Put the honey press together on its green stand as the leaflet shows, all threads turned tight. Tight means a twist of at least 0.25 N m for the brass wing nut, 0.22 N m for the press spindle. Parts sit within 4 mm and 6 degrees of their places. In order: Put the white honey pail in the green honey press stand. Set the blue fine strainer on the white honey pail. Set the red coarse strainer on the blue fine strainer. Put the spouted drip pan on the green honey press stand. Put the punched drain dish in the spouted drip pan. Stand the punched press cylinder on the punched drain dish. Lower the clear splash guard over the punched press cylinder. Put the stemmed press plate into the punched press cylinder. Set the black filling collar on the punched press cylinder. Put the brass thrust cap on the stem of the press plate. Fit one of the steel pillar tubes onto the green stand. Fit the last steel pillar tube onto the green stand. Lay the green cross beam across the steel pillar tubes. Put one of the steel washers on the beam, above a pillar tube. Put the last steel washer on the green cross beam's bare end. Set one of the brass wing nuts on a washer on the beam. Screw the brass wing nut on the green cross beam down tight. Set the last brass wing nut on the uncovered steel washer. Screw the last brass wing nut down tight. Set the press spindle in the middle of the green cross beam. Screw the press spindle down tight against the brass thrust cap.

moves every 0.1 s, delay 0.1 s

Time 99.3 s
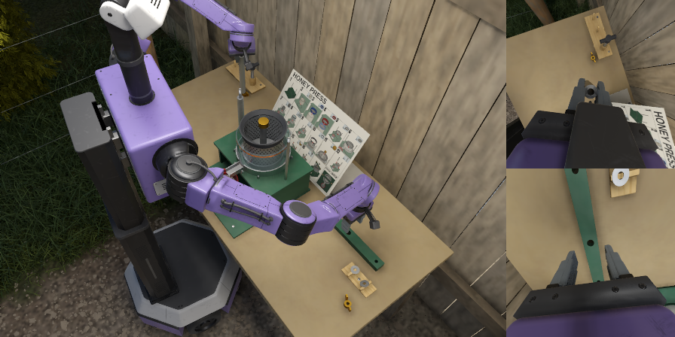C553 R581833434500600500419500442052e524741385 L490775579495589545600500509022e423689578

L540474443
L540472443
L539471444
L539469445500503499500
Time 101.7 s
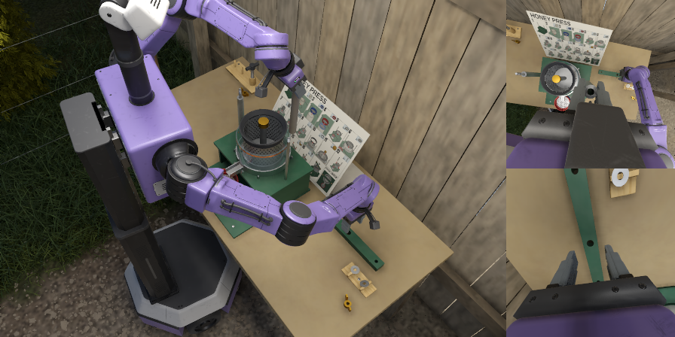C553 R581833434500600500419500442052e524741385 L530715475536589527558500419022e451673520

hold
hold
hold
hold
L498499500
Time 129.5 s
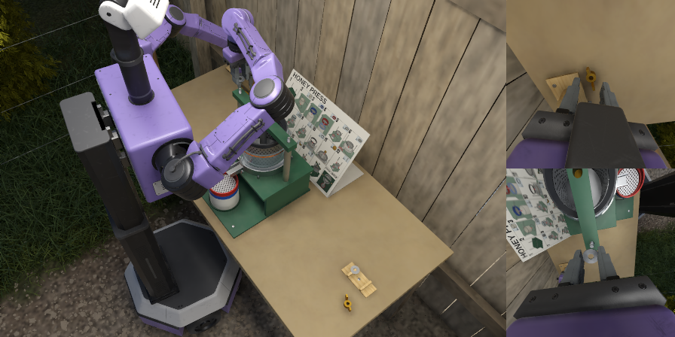C553 R488751527500600500418500443028e511694446 L488841614500600500402500480040e425737588

hold
hold
R499515500500499500500
R499529499
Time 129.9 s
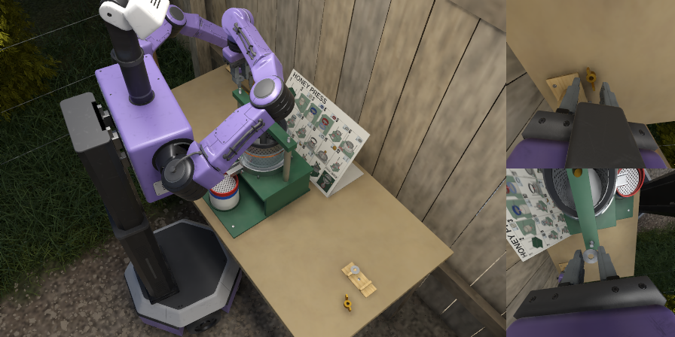C553 R488752527500600500418500443028e511694446 L488841614500600500402500480040e425737588

R500532499 L500500500
R500524499
R501514500e503509502
R500507501e502507502
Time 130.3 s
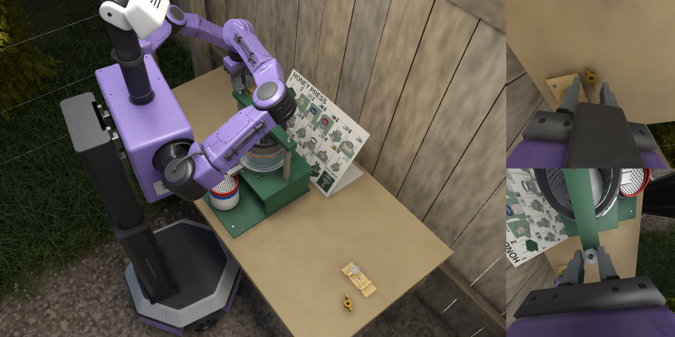C553 R488761527500600500419500442028e513698447 L488841614500600500402500480040e425737588

R499503501
R498501500
R499501499
R499501497
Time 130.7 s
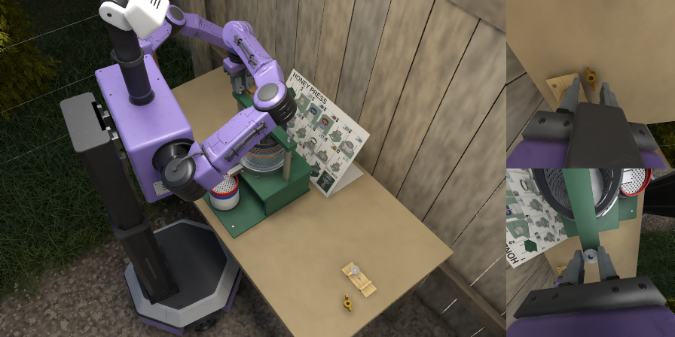C553 R487762527500600500419500442028e513699447 L488841614500600500402500480040e425737588

R501502498
R502501499
R502501501
R501500502
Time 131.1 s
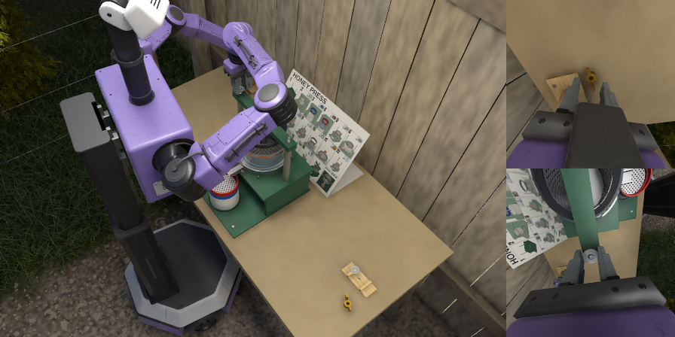C553 R488762526500600500419500442028e513699447 L488841614500600500402500480040e425737588

R500501502500500499500
R499501501
hold
R500502500
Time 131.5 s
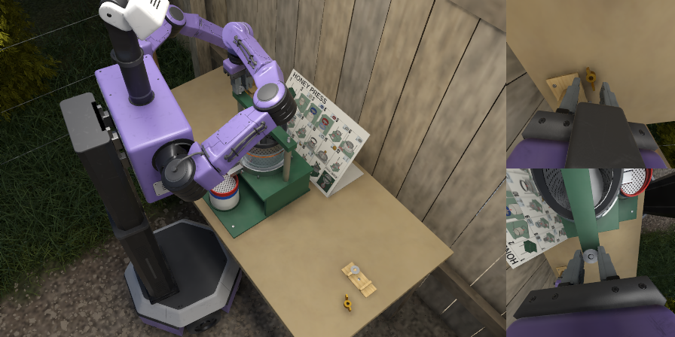C553 R487763527500600500419500442028e513699447 L488841614500600500402500480040e425737588

hold
hold
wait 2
R501503500
R500506500
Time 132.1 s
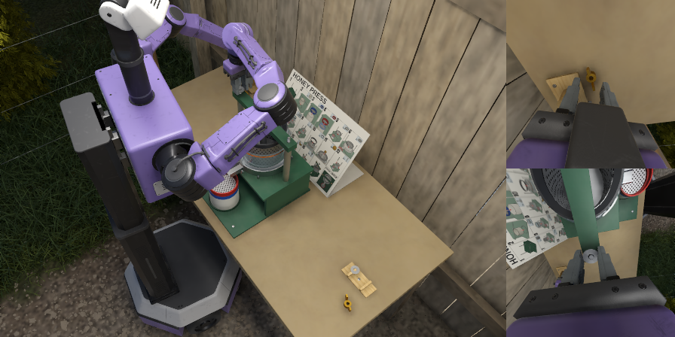C553 R488763527500600500419500442028e513699447 L488841614500600500402500480040e425737588

R500509500
R500510500
hold
hold
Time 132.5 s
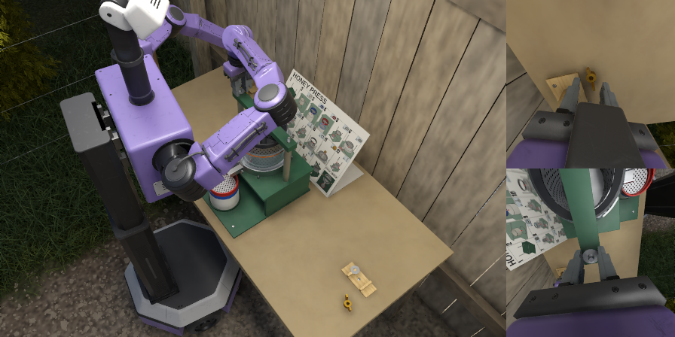C553 R488766527501600500419500442028e513700447 L488841614500600500402500480040e425737588

R500501500
hold
hold
R500501500500500500514
hold
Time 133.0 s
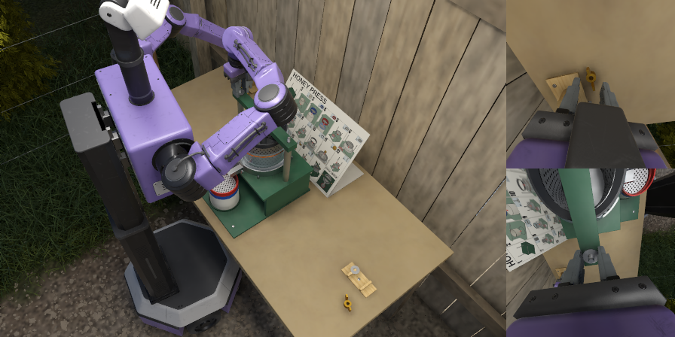C553 R488766527500600500419500442028e513700447 L488841614500600500402500480040e425737588

hold
hold
R500492499
R500480499e499493497
R504469497e499488493
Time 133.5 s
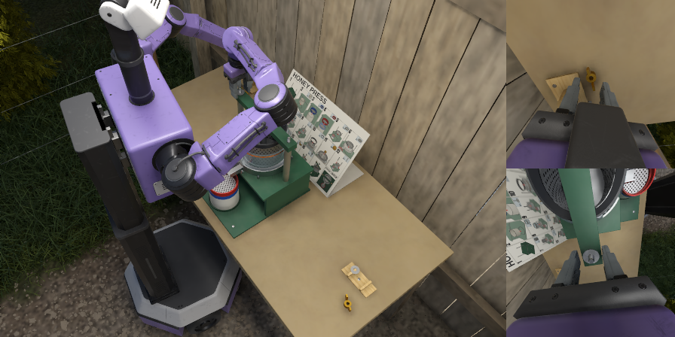C553 R488765526500600500419500442042e513700447 L488841614500600500402500480040e425737588

R510462492e500485487
R521465482e506485477
R535473470e514491465
R546485461
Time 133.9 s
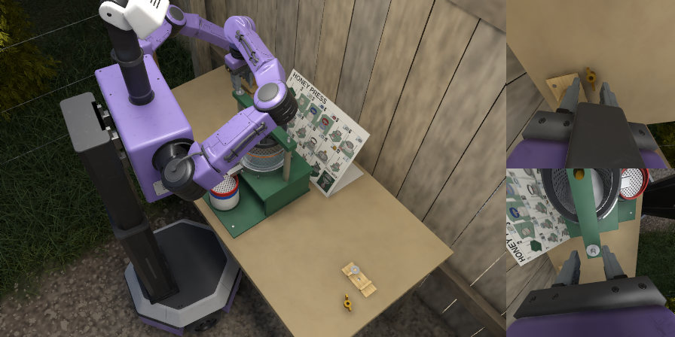C553 R491755524501600500419501442042e513696443 L488841614500600500402500480040e425737588

R553496456
R555505455e521510450
R555511455e519515450
R555515455e517519452
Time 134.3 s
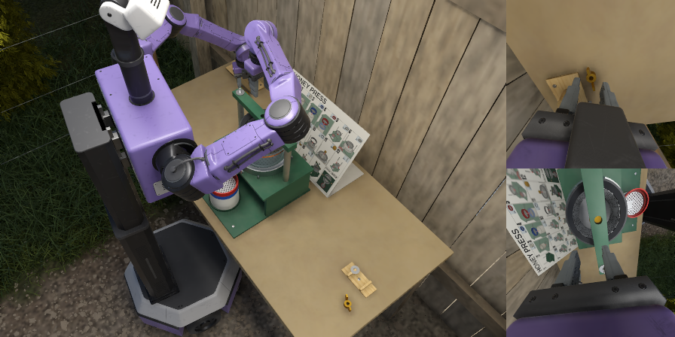C553 R507752511500600501419501442042e520696427 L488841614500600500402500480040e425737588

R555517455e513520454
R554520456e510521457
R553523457e508524460
R552527459
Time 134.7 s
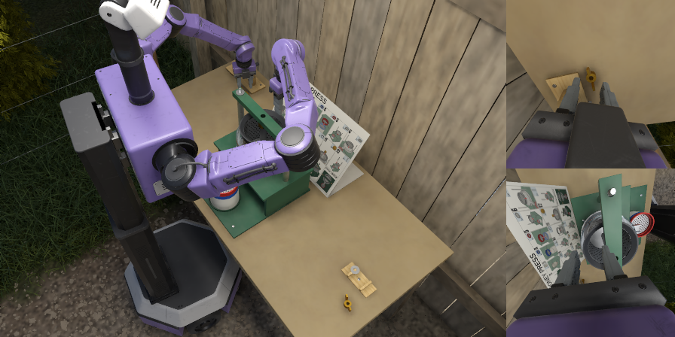C553 R528758494500600500419500442042e526705408 L488841614500600500402500480040e425737588

R551531461
R550533460
R549532459
R547528454e498523469
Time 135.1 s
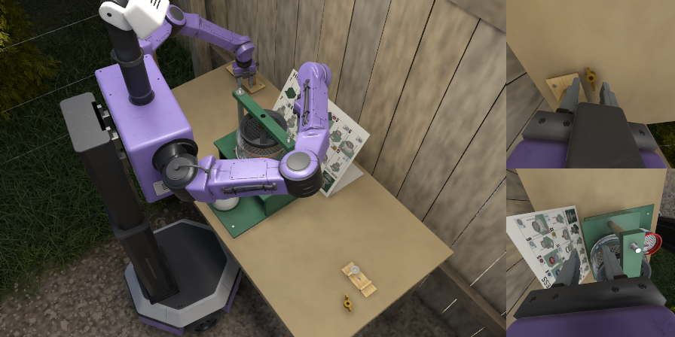C553 R546768480500600500419500442042e527713397 L488841614500600500402500480040e425737588

R543524450
R538525446
R531530445
R526537446
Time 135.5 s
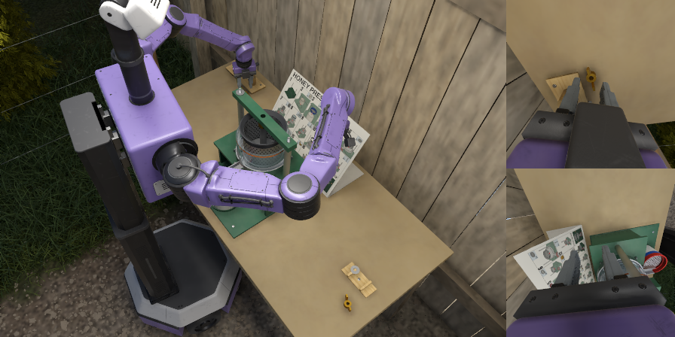C553 R559776466500600500419500442042e526718388 L488841614500600500402500480040e425737588

R522543448e488522468
R519547450
R518549451
R517550452
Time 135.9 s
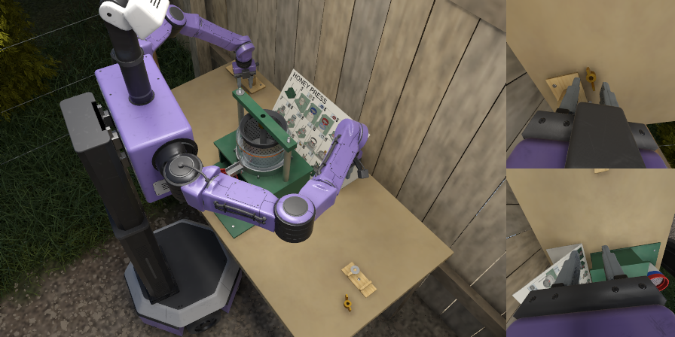C553 R568792446500600500419500442042e521726375 L488841614500600500402500480040e425737588

R516551453
R515551453
R516551453
R516551452e493519492
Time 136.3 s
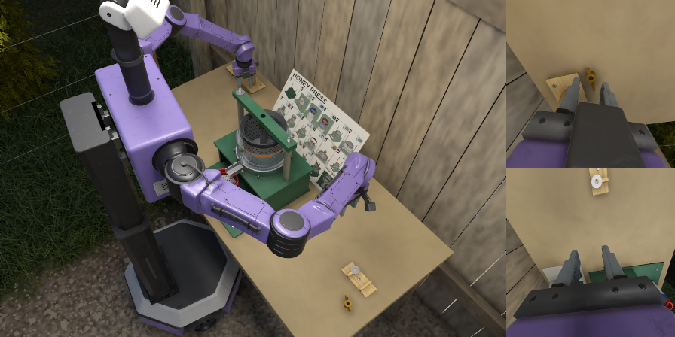C553 R573807431500600500419500442042e519730371 L488841614500600500402500480040e425737588

R516551453e495518495
R516552453e497518499
R516551454e499518503
R514547457
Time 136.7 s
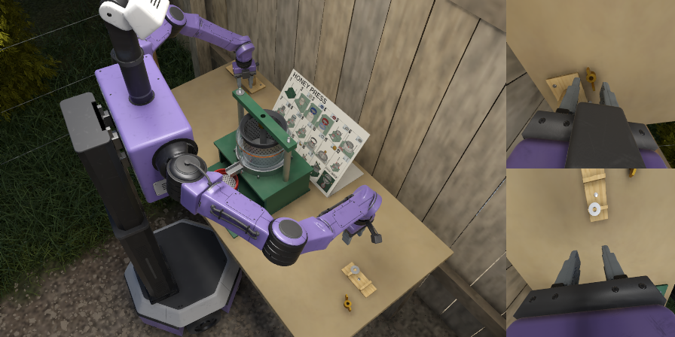C553 R579827413500600500419500442042e517737370 L488841614500600500402500480040e425737588

R512540464
R509529474
R505516486
hold
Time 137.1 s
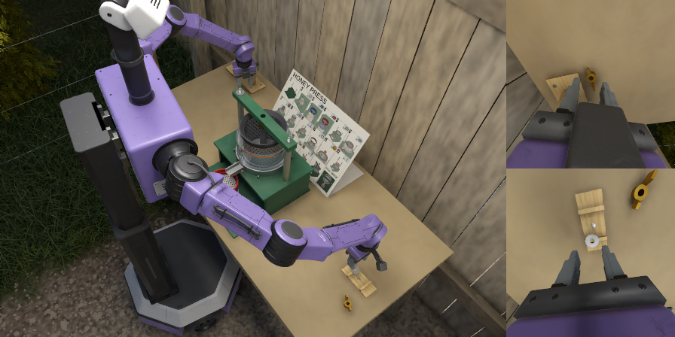C553 R583840401500600500419500442042e517742372 L488841614500600500402500480040e425737588

hold
hold
R499516499500500500504
R499530499
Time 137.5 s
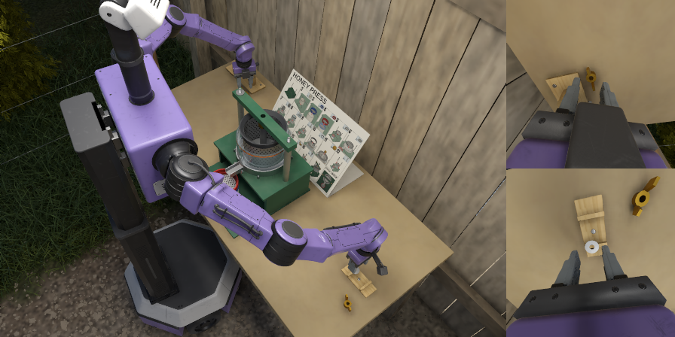C553 R583841401500600500419500442043e518743373 L488841614500600500402500480040e425737588

R498530499
hold
R500505500
hold
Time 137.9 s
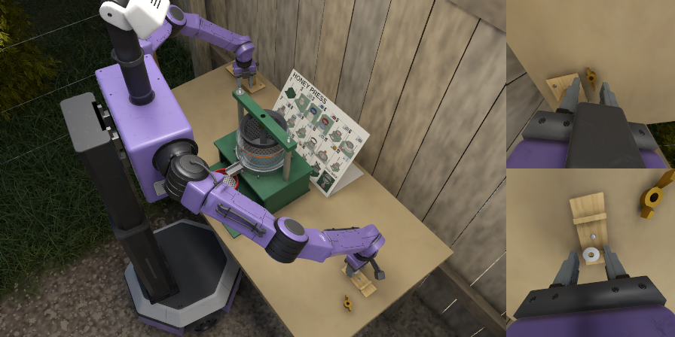C553 R583849401500600500419500442046e518746376 L488841614500600500402500480040e425737588

hold
hold
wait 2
R500501500500501500460
R500501500500501500460
